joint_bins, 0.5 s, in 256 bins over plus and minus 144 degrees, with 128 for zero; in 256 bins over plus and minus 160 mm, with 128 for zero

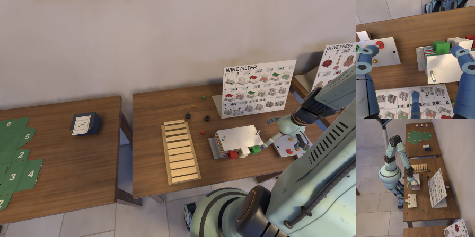R joints 48 21 126 8 30 -108, 256 -291 152, 1 0 -100, 61 79 1, 142, tips 0 -86 143, 72 42 144, -71 41 144. Torso joints 314. Base. Head -10 56. Camera 39 198 754, 55 -10 -83, -17 -98 0

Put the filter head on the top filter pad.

136 140 116 129 129 119 255 128 122 125 135 132 124 120 133 125 128 128 128 128 128 128
